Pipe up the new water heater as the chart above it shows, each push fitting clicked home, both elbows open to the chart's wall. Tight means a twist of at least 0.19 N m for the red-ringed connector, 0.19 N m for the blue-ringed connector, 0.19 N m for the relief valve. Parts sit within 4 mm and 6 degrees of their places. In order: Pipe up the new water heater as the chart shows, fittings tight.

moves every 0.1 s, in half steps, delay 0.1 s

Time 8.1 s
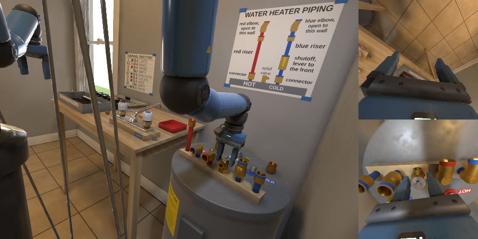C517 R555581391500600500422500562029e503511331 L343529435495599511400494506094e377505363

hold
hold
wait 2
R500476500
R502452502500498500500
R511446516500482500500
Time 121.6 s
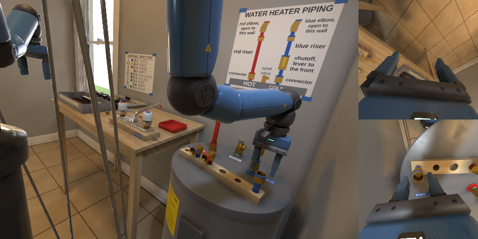C517 R577574367500600500421500561048e507510330 L343529435495599511400494506094e377505363

R500548500
R500544500
R500540500
R500524500
hold
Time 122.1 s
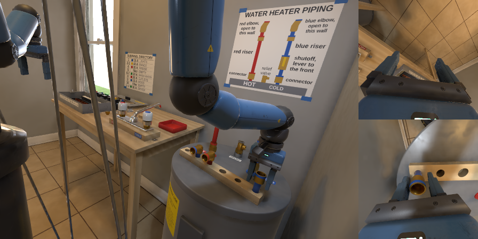C517 R577585367500600500421501561048e508510331 L344529435495599511400494506094e377505363

hold
R500498498500500500472
hold
hold
hold
hold
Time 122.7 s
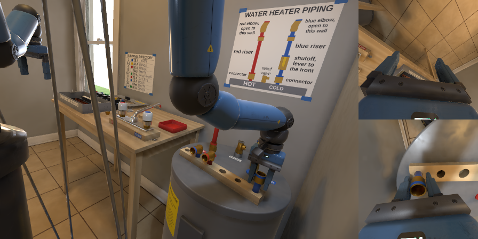C517 R577585367500600500421501561032e508510331 L343529435495599511400494506094e377505363

hold
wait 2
R500470500
R503438504
R507420515
R512416528
